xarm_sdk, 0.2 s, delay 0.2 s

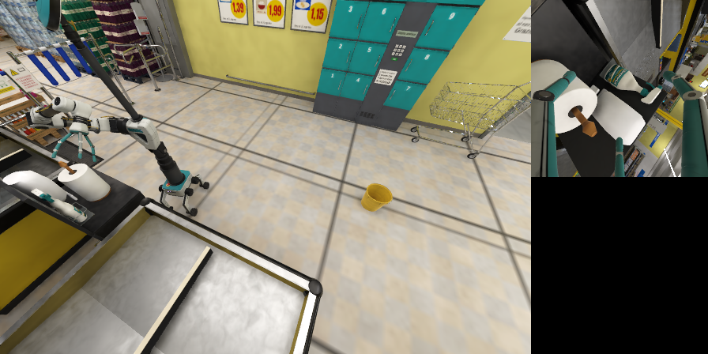R 541 7 1255, 80 10 -60, 60 -2 80, 175, tips 0 -96 200, 83 48 200, -83 48 200. Base. Camera 1104 1206 1980, -63 -10 -77, -16 99 0
arm.set_servo_cartesian([541.0, 6.6, 1254.5, 126.8, -4.2, 93.7])
arm.set_gripper_position(850)
arm.move_thumb(0.0, -96.2, 199.6)
arm.move_index(83.3, 48.0, 199.6)
arm.move_middle(-83.3, 48.0, 199.6)
base.move(0.0, 0.0, 0.0)

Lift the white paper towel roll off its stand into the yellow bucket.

arm.set_servo_cartesian([523.4, -100.9, 1229.2, 151.8, 0.1, 102.4])
arm.move_index(83.2, 48.0, 199.6)
arm.move_middle(-83.2, 47.9, 199.6)
base.move(0.2, 0.0, 0.0)
